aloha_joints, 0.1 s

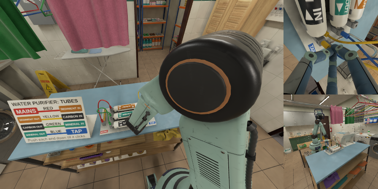R joints -33 18 139 -97 38 161, 396 104 101, 57 -29 -77, 59 -50 63, 0, tips 0 -1 145, 9 3 150, -4 9 149. Torso joints 294. Base. Head -12 46. Camera 50 194 687, 68 -14 -72, -20 -98 0
[-0.581, 0.306, 2.423, -1.697, 0.655, 2.807, 0.00, 0.000, -0.001, 0.145, 0.009, 0.003, 0.150, -0.004, 0.009, 0.149, 0.294, 0.000, 0.000, 0.000, -0.201, 0.800]

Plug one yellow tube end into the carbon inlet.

[-0.576, 0.302, 2.416, -1.680, 0.647, 2.782, 0.00, 0.000, 0.003, 0.143, -0.006, -0.004, 0.142, 0.006, -0.003, 0.142, 0.294, 0.000, 0.000, 0.000, -0.201, 0.800]
